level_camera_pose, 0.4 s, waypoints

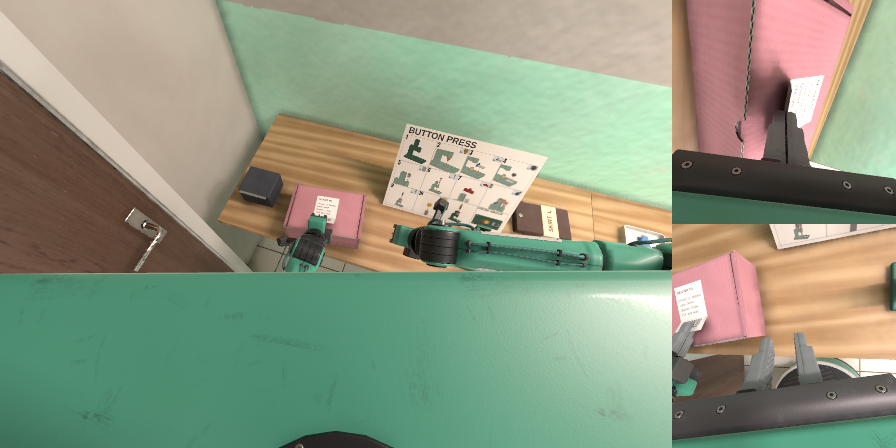R 180 705 302, -13 87 47, 96 23 -18, 22. L -44 810 402, 14 62 77, 11 -78 61, 0. Base. Camera 1695, 0 90 43, 100 0 0
R545676326487587547596523482022 L489703350514562577511422561000 B500500500

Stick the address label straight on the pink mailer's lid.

R545676326488587547596523482022 L489701350514564576512423563013
